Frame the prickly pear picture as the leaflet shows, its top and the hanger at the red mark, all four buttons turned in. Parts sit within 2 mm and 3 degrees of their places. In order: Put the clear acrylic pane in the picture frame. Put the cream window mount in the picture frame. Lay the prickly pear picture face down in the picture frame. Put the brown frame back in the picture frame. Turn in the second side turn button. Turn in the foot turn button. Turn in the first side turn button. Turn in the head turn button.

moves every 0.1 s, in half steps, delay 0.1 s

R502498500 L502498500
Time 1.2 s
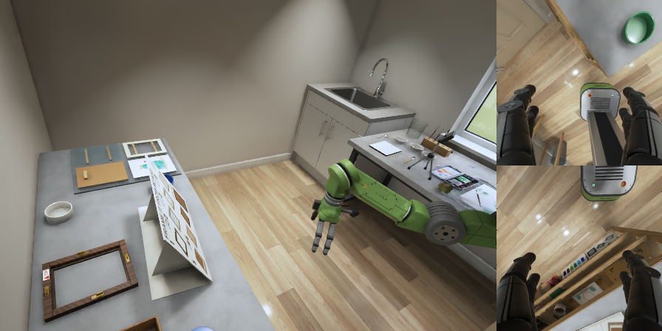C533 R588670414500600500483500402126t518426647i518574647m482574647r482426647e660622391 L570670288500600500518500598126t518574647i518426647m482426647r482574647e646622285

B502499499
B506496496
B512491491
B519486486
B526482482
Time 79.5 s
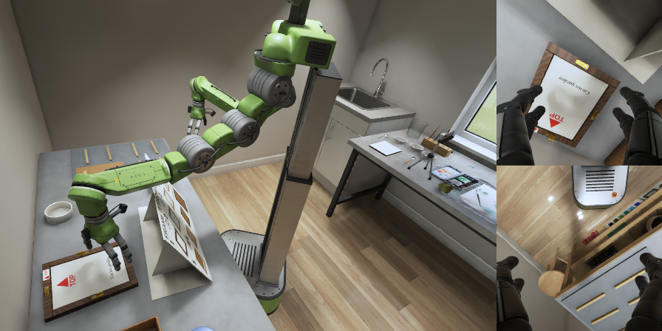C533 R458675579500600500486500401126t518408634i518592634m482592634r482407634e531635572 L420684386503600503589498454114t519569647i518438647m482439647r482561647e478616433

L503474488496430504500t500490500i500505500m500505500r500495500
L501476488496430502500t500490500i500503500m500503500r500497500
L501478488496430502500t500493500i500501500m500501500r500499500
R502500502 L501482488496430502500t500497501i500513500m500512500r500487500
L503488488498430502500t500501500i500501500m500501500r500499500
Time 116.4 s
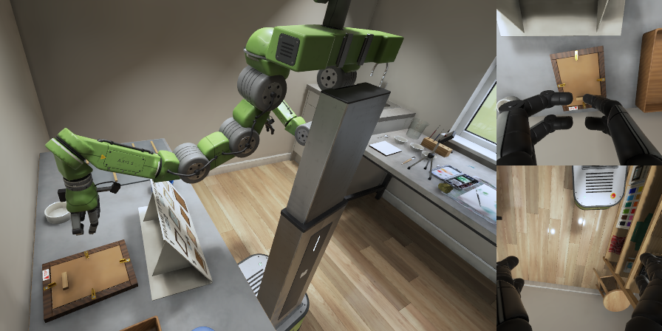C533 R538668575500600500423500436126t518408634i518592634m482592634r482407634e588628522 L412655385500600501537501407028t505522653i518478631m482478631r482522631e475618422

Lt507530493
Lt504513496m500485498r500515498
Lt502505498i500496499
hold
hold
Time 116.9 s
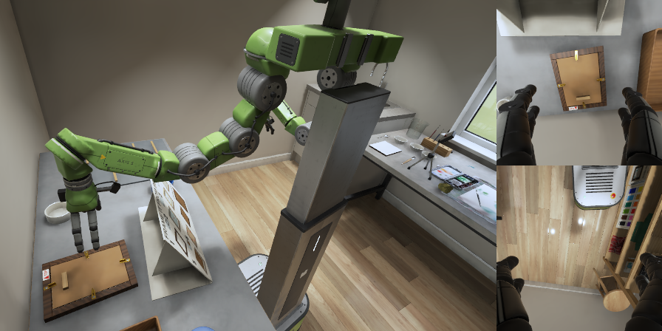C533 R538668575500600500423500436126t518408634i518592634m482592634r482407634e588628522 L412655385500600501537501407126t518574647i518427647m482427647r482573647e475618422

hold
hold
hold
hold
hold
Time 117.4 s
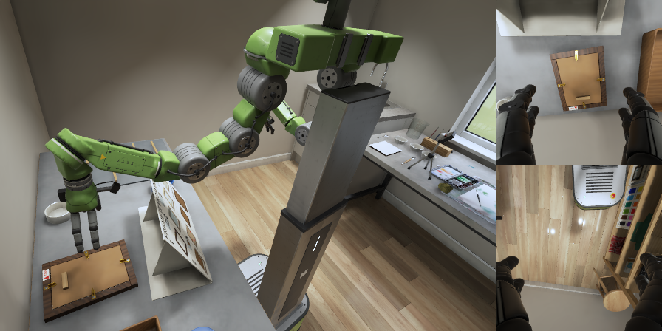C533 R538668575500600500423500436126t518408634i518592634m482592634r482407634e588628522 L412655385500600501537501407126t518574647i518426647m482426647r482574647e475618422

hold
hold
hold
hold
hold
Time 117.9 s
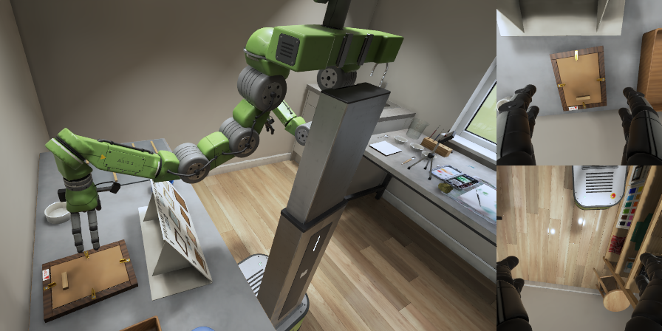C533 R538668575500600500423500436126t518408634i518592634m482592634r482407634e588628522 L412655385500600501537501407126t518574647i518426647m482426647r482574647e475618422

done
